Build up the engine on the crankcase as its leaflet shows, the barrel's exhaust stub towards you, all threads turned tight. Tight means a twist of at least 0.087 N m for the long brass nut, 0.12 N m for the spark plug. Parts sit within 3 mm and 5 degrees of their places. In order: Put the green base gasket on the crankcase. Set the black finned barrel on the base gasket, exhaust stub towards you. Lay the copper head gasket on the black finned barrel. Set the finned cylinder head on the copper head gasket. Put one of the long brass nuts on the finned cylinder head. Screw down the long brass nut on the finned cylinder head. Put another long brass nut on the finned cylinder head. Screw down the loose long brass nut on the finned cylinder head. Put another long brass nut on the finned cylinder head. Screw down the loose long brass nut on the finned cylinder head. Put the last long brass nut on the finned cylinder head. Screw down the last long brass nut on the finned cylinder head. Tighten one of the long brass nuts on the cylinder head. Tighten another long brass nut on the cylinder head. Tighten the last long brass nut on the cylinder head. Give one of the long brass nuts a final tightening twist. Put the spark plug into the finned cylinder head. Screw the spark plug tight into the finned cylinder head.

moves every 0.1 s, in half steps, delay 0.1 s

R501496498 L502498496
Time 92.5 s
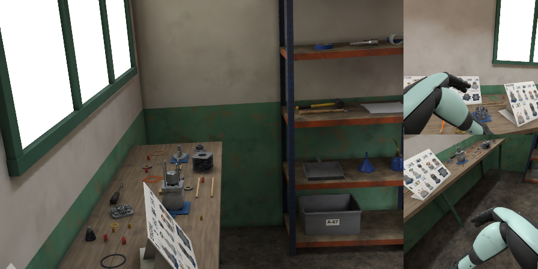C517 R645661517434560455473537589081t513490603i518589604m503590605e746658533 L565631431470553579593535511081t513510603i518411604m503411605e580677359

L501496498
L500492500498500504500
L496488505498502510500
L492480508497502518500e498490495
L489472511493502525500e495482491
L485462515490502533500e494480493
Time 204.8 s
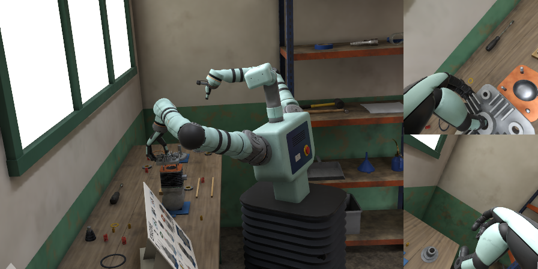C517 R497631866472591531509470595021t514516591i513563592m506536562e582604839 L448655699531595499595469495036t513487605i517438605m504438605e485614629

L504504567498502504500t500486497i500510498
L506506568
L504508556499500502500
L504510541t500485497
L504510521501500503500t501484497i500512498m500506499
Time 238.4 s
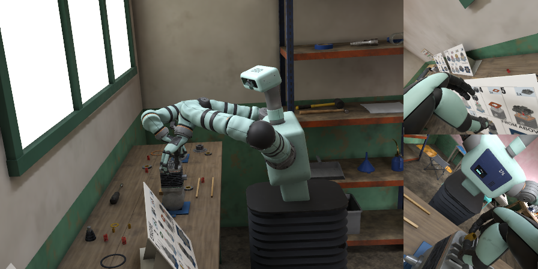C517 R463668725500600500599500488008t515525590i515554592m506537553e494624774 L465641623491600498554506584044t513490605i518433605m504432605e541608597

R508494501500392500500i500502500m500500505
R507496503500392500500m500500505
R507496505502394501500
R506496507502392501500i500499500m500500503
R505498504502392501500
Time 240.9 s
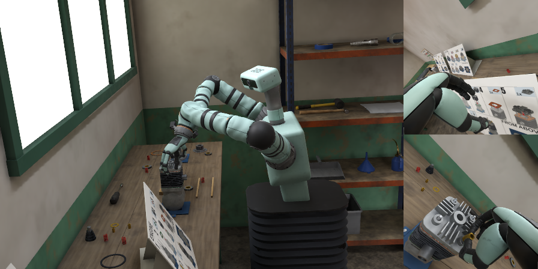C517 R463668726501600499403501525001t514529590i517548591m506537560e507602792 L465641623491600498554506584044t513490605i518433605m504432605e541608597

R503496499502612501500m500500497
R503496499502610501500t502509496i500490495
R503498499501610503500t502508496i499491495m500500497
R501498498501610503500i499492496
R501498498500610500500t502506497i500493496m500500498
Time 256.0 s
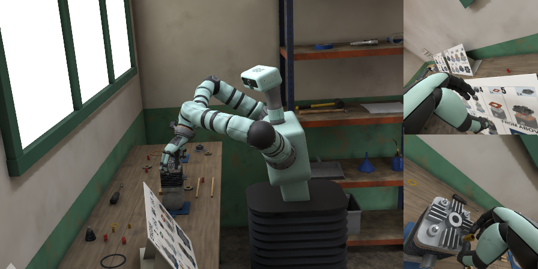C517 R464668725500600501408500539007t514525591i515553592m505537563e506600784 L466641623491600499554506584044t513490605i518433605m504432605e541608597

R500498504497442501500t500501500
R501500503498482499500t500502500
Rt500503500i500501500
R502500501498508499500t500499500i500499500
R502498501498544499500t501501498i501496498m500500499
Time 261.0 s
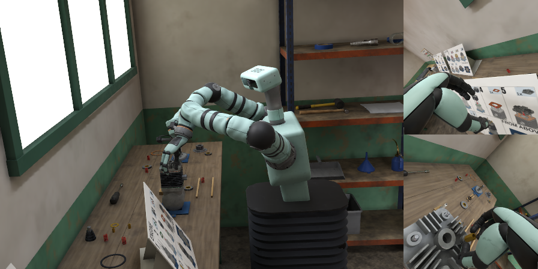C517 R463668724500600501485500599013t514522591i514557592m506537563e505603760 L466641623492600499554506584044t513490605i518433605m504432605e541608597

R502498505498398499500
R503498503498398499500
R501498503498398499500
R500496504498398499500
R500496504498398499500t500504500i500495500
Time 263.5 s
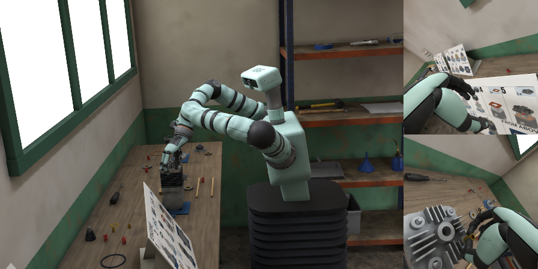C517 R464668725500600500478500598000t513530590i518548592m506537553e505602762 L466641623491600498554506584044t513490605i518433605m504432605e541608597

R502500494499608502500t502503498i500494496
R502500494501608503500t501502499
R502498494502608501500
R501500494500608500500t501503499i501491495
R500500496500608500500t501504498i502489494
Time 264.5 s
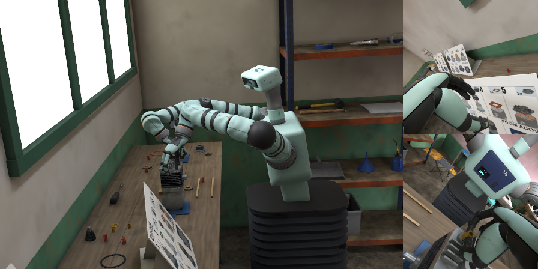C517 R463669723499600501596501473000t516530589i521549591m506538553e494624773 L466641623491600499554506584044t513490605i518433605m504432605e541608597

R501494503496542498500t501508497
R502496501
Rt501506497i500491495
Rt501505497i501493496
R503496503500498500500t501503498i501497498
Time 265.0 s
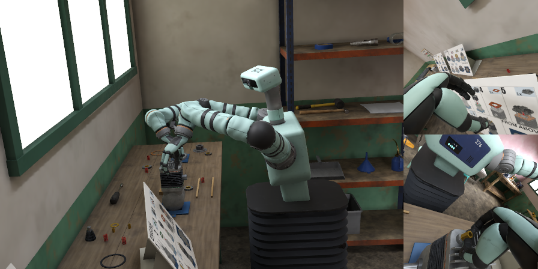C517 R463669723500600500579500439000t515529590i516547591m506538552e494627786 L466641623491600499554506584044t513490605i518433605m504432605e541608597

R506496507500492500500t500501500i500501500
R506496507500490500500t500499500i500502500
R506494507500490500500t500498500i500502500
R507494505500468500500t500497500i500502500
R506496502500430500500t500497500i499503500
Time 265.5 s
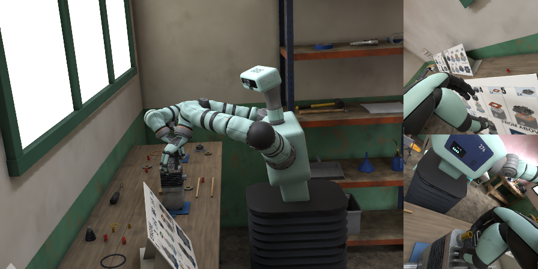C517 R463668723500600500583500444003t515528591i515549591m506538552e494626785 L465641623491600499554506584044t513490605i518433605m504432605e541608597

R504498500500404500500t500494500i499508500m500499504
R504498500502398501500i499508499m500498506
R506496501502398501500t499497500i499506500m500499507
R507494503502396501500t499499500i499502500m500500506
R507496505502396501500i500499500
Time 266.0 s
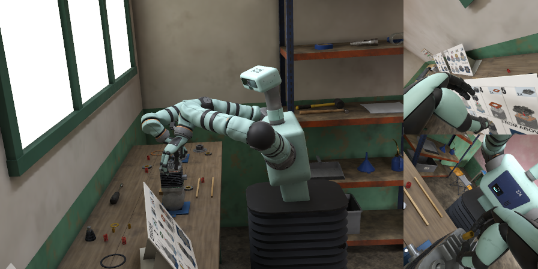C517 R463668723500600499597500525012t515522590i514558591m506536558e497619760 L465641622492600499554506584044t513490605i518433605m504432605e541608597

R507498505502396501500i500499500m500500503
R506498507502396501500
R504496506500398500500
R502496505500398500500
R503496503500398500500
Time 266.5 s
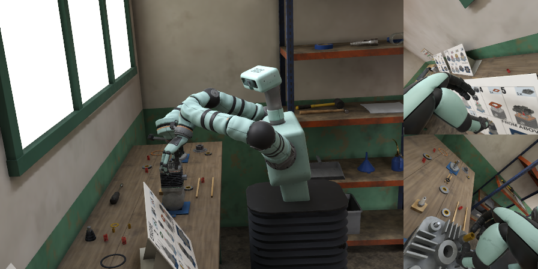C517 R464668724501600500532500595012t514522590i514557591m506537562e504608755 L466641623491600499554506584044t513490605i518433605m504432605e541608597

R505496504499398502500e504472556
R503496503499398502500
R500496504500400500500
R502498505500400500500
R503498503498400499500t500504500i500495500
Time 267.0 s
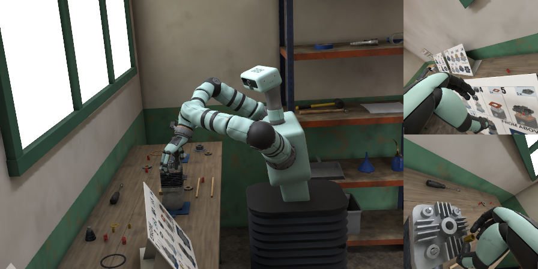C517 R464668725500600501437500578012t514522590i514557591m506537562e506600771 L466641623491600499554506584044t513490605i518433605m504432605e541608597

R501496503498400499500
R500496504498398499500i501495500
R500498504498398499500t501503500i501495500
R500498504498424499500i500495500
R500500504498466499500t500502500i500496500
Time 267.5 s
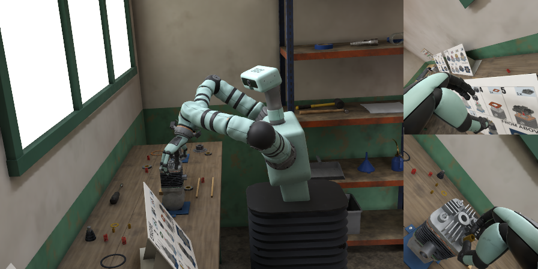C517 R464668725500600501401500490006t514526590i515552591m506537562e507603796 L466641623491600499554506584044t513490605i518433605m504432605e541608597

Rt500502500i500499500
R502500501t500502500i500501500
R502500501500526500500t500499500i500499500
R504498502500568500500t500503498i501495498m500500499
R504498502500598500500t501507496i502490495m500500497
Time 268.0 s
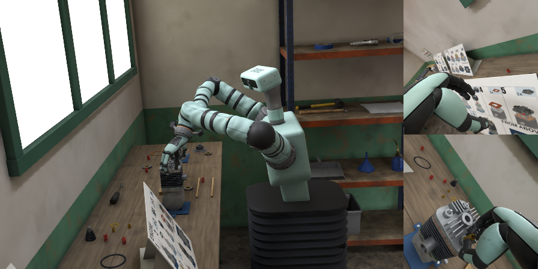C517 R463669725500600500402500482002t515528591i515550592m506537562e507604799 L466641623491600499554506584044t513490605i518433605m504432605e541608597

R503498499500608500500t501510494i502488493
R503496497502608501500t501509495i502489494m500500497
R505496498502608501500t502510495i501489494m500500497
R504496500501608503500t502510496
R504496502502608501500t502508497i496493496m500500497e492526423
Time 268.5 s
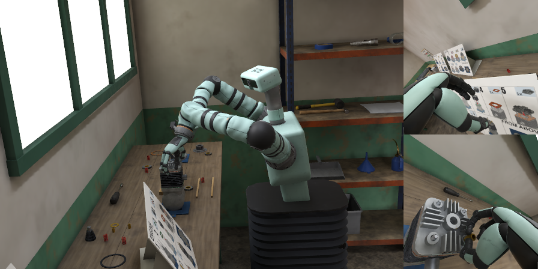C517 R464669725501600500431501572000t514530589i521545591m506537559e506599773 L466641623491600499554506584044t513490605i518433605m504432605e541608597

R506496502500608500500t502505499i497494497
R509498504499608502500t501502499i498496498m500500497
R512496503501608503500
R513496499500608500500t499500501i499499500m500501498
R512496497499606502500t499500501m500501500
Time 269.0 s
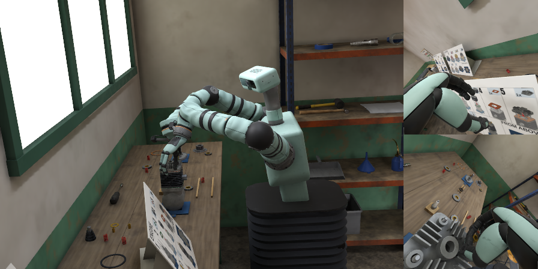C517 R462669725500600500527500596000t516533588i517542590m506537555e504608756 L465641623492600498554506584044t513490605i518433605m504432605e541608597

R513496495499606502500m500500502
R513498490500606500500t500499501i500500501m500499503
R512498488500606500500m500499504
R510498487500608500500e467546577
R506500485500608500500m500500503e471548598
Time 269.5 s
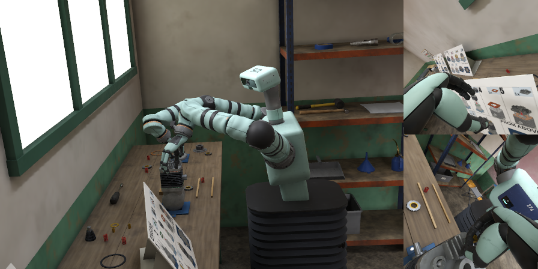C517 R463668726499600500596501527000t515533589i517542591m506536557e498618760 L466641624491600498554506584044t513490605i518433605m504432605e541608597

R504498485498584499500
R503498484499540497500m500500502
R501498483501510498500
hold
hold
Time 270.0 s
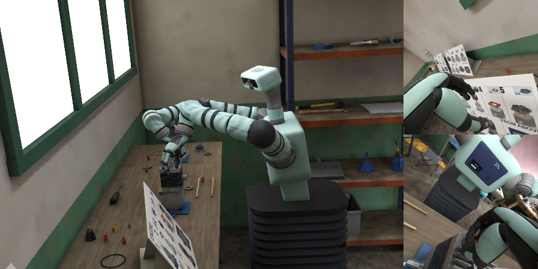C517 R464668726500600500595500468000t515533589i517542591m506536560e494625777 L466641624491600498554506584044t513490605i518433605m504432605e541608597

R499496482500494500500t499499501i499503501m500500501
R501496483500490500500t499495501i499508501
R502496481500488500500t499491502i498513501m500500502
R502494481500488500500t499490502i498515501
R504492480500488500500i497515502
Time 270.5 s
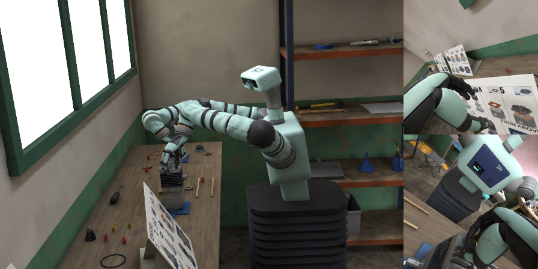C517 R463669726500600500596500474000t514529590i517544590m506536561e494625775 L465641624491600498554506584044t513490605i518433605m504432605e541608597

R506492481502482501500t500496499i497515502
R508494482502452501500t500499499i497513502
R505498493502424501500i499502500
R505498504500412500500i500497500
R507496509500408500500
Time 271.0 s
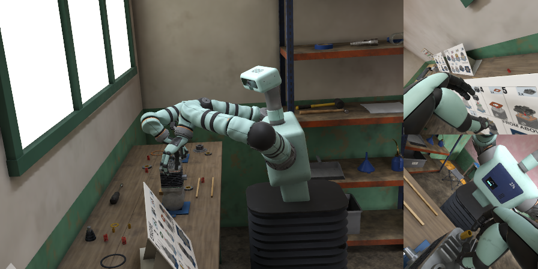C517 R463668722500600500599500511014t514522590i514562591m506536562e496621763 L466642622491600499553506584044t513490605i518433605m504432605e541608597

R506496511500406500500i500497500
R506496507500408500500
R505498504502408501500i500499500
R506498502501414503500
R504496502499448502500
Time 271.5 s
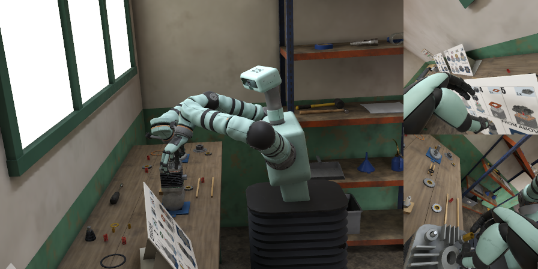C517 R464668724501600500555500584012t514522590i514557591m506536562e503612754 L466641623491600499554506584044t513490605i518433605m504432605e541608597

hold
R502498505500498500500
Rt500502500i500497500
Rt501504500i501495500
hold
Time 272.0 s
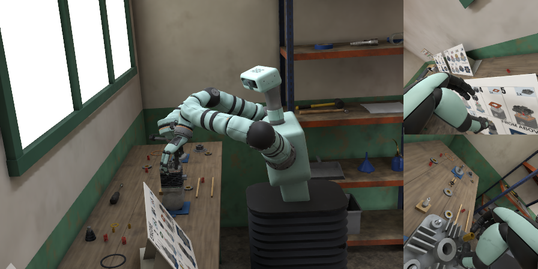C517 R464668724500600500533500594011t514523590i514556591m506536562e504608755 L465641623492600499554506584044t513490605i518433605m504432605e541608597

Ri501495500
Rt500502500i499500500
Rt500502500i500501500
Rt500502500
Rt500502500
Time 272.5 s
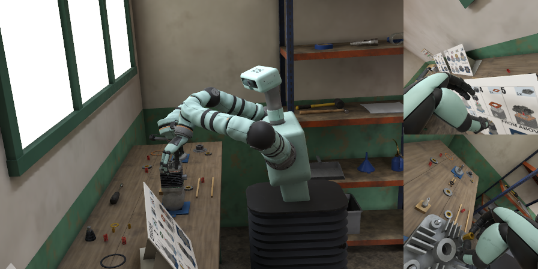C517 R464668724500600500534500594005t515527590i515553592m506536562e504608755 L466641623491600499554506584044t513490605i518433605m504432605e541608597

Rt500503500
Rt500503498i500495498m500500499
Rt501510494i502488494m500500498
Rt502516490i503482489m500500497
Rt502516490i504482489
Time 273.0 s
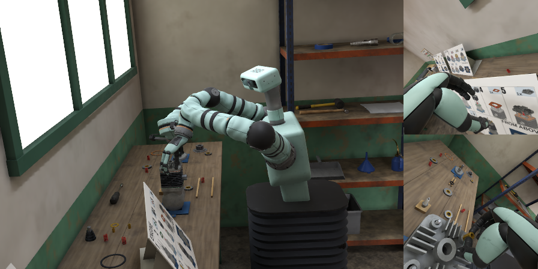C517 R464668724500600500534500594000t515531589i515551591m506536561e504608755 L466641623491600499554506584044t513490605i518433605m504432605e541608597

Rt503517489i504482488m500500497
R502498501i503481488
Ri504482488m500500497
Rt504515491i504483490
R502500501t504514491i503484490m500500497
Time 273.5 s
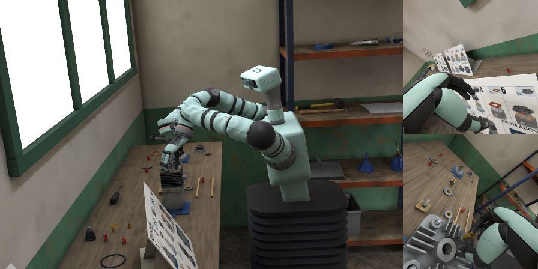C517 R464668724500600500534500594000t513532589i515550591m506536557e504609755 L466641623491600499554506584044t513490605i518433605m504432605e541608597

Rt504512492i503485491
Rt504511493i503487492m500500498
Rt504513492i503485491m500501498
Rt504516490i504482489
R502500501500502500500t504516489i504482488
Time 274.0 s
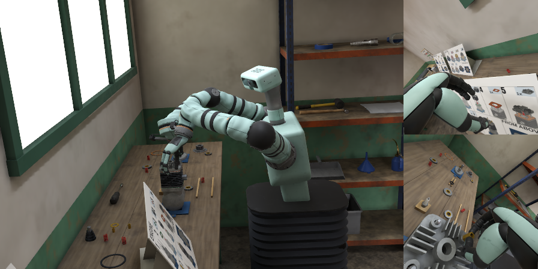C517 R464668724500600500534500594000t514532589i515550591m506537554e504609755 L466641623491600499554506584044t513490605i518433605m504432605e541608597

Rt504518489i504481488m500501499
hold
R502500501500506500500
R502502501500514500500
R502502501500516500500
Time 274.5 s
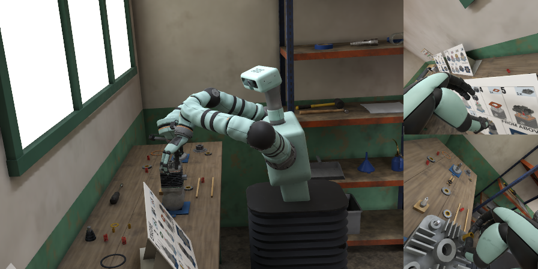C517 R464668724500600500538500593000t514532589i515550591m506538553e504609755 L466641623491600499554506584044t513490605i518433605m504432605e541608597

R502502501500516500500
R502502501500518500500
R502502501500516500500
R502502501500508500500
hold
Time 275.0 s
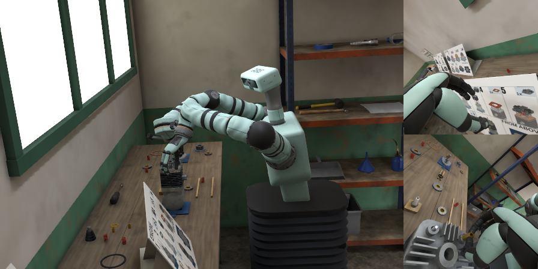C517 R464668724500600500551499586000t514532589i516550591m506538553e503611753 L466641623491600499554506584044t513490605i518433605m504432605e541608597

hold
R503502503500504500500
R505502504500508500500
R505502504499508502500
R503502503499506502500
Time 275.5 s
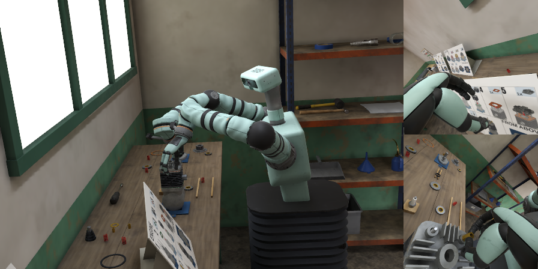C517 R464668724500600501555499584000t514532589i516550591m506538553e503611754 L465641622491600499554506584044t513490605i518433605m504432605e541608597

R503502503500506500500
R503502503500508500500
R504502502500508500500
R504502502500508500500
R503502503498508499500
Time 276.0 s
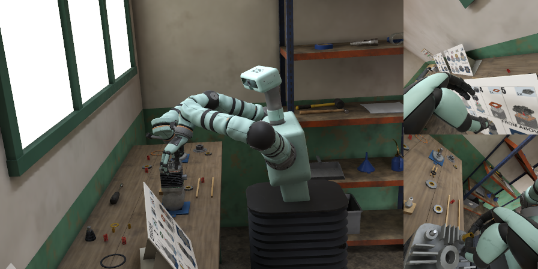C517 R464668724500600500560500580000t514532590i516550592m506538553e502612754 L466641623491600499554506584044t513490605i518433605m504432605e541608597

R503502503500506500500
R504502502500504500500
Rt505518488i504481487
hold
hold
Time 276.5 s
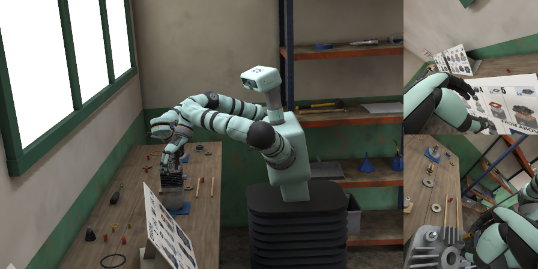C517 R464668724500600500563500577000t514532590i515550591m506538553e502612754 L466641623491600499554506584044t513490605i518433605m504432605e541608597

R505502504500502500500
R507502505500506500500
R507502505500508500500
R505502504500508500500
R505502504500508500500
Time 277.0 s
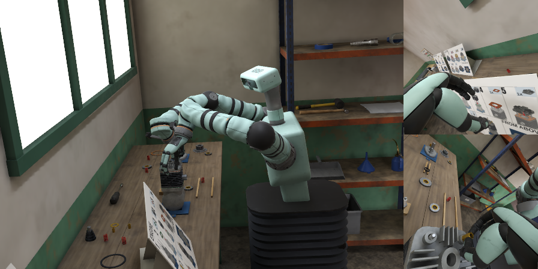C517 R464668724500600500567500575000t515531590i515549591m506538553e502612754 L465641622491600499554506584044t513490605i518433605m504432605e541608597

R505502504499508502500
R505502504500508500500
R505502504500506500500
R505502504500506500500
R505502504500508500500
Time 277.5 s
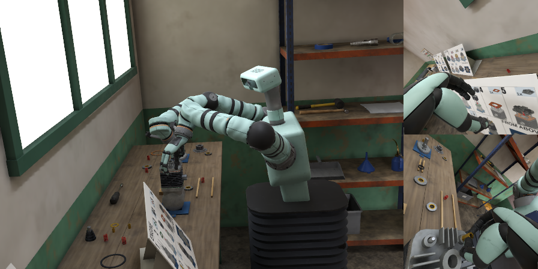C517 R464668724500600500571500570000t515531590i515549591m506538553e501613754 L466641623491600499554506584044t513490605i518433605m504432605e541608597

hold
hold
R504502506500512500500
R504500506500524500500
R506502507500524500500
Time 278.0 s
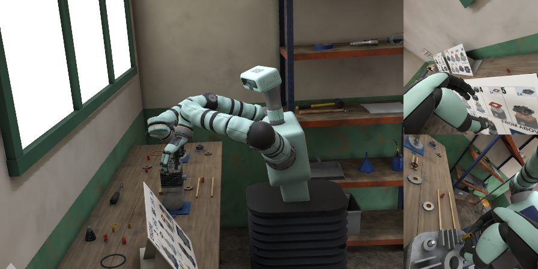C517 R464668724500600500577500563000t515531590i515549591m506538553e501614754 L466641622491600499554506584044t513490605i518433605m504432605e541608597

R506502507500520500500
R504500506499518502500
R505500504499518502500
R505502504500518500500
R505502504500516500500
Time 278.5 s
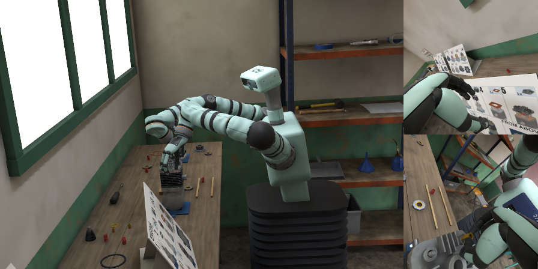C517 R464668724500600500588500548000t515530590i515549591m506538553e500616757 L466641623491600499554506584044t513490605i518433605m504432605e541608597

R505502504500516500500
R505502504500518500500
R505502504500518500500
R505502504500518500500
R505502504500516500500
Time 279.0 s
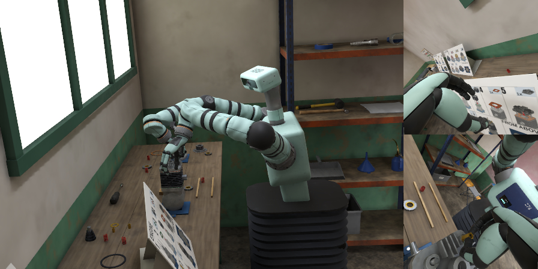C517 R464668724500600500594500533000t515530590i515549591m506538553e498618759 L465641623491600499554506584044t513490605i518433605m504432605e541608597

R505502504500516500500
R505502504500518500500
R505502504500516500500e490516518
R505502504499510502500
hold
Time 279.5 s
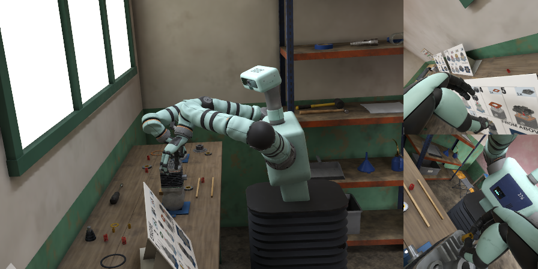C517 R464668724500600500598500519000t515531590i515549591m506538553e497620762 L465641623491600499554506584044t513490605i518433605m504432605e541608597

hold
hold
R505502504500534500500t505520488i504483488
R503502503500566500500
R503502503498578499500
R503502503498576499500
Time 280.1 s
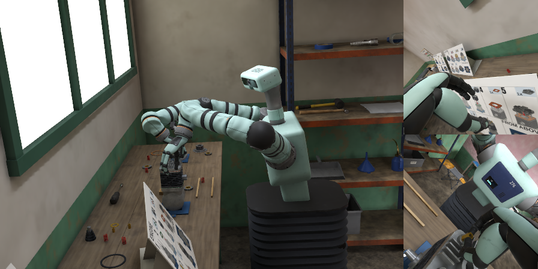C517 R463668724500600501600500493000t515530590i515549591m506538553e494623770 L465641623491600499554506584044t513490605i518433605m504432605e541608597

R504502502498554499500
R506500502500530500500
R506500502500518500500
R506500501498518499500
R506500501498518499500
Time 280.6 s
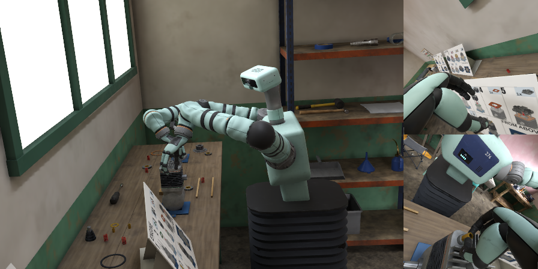C517 R463668724500600500587500451000t515530590i515548591m506538553e493628783 L465641623491600499554506584044t513490605i518433605m504432605e541608597

R506500502500516500500
R504502500500516500500
R504502500500518500500
R506500501499518502500
R506500501500518500500
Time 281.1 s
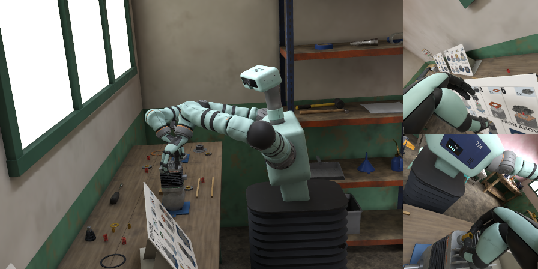C517 R463668724500600500578500438000t515530590i515548591m506538553e493630788 L466641623491600499554506584044t513490605i518433605m504432605e541608597

R504502500500516500500
R506502501500516500500
R506500501500518500500
R504500500500516500500
R504500500500510500500
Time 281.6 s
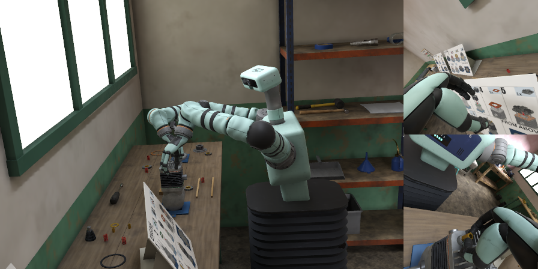C517 R463668724500600500567500426000t515530590i515548591m506538553e494631792 L465641623491600499554506584044t513490605i518433605m504432605e541608597

hold
hold
R507500499500496500500t504516491i503487491
R507498499500490500500t502506498i501495498
R507498499500488500500t500499500i500501500
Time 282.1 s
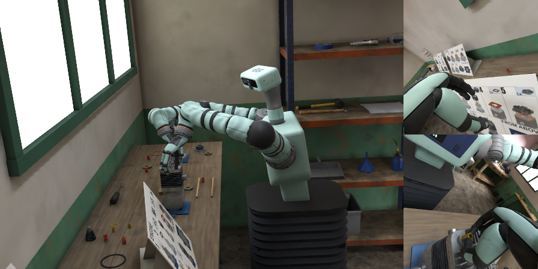C517 R463668724500600500565500424000t515530590i515548591m506538553e494631793 L465641623491600499554506584044t513490605i518433605m504432605e541608597

R507498499500488500500t500498500
R506498501500488500500t500498500i500503500
R506496502500484500500t500498500i500503500
R504498502500452500500t500495501i499507500m500500501
R504500502502418501500t499494500i499506500m500499505
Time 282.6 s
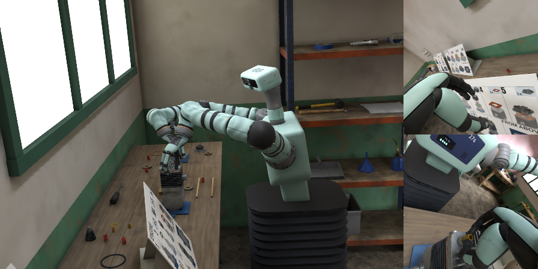C517 R464668724501600500574499433005t515527591i515550591m506538553e494630790 L466641623491600499554506584044t513490605i518433605m504432605e541608597

R504498500502406501500t499495500i499505500
R506494501500404500500t500498499m500500505
R507494503500402500500m499500505
R507496503501402503500
R505496504501402503500m500499504
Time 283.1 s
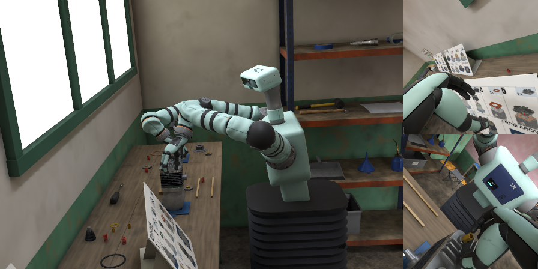C517 R464668724501600499599499513013t514522590i514557591m506537559e496621765 L465641622491600499554506584044t513490605i518433605m504432605e541608597

R505496504502402501500
R505496504502402501500
R504496506502402501500
R504496506502404501500
R505498504500404500500t500502500i500497500
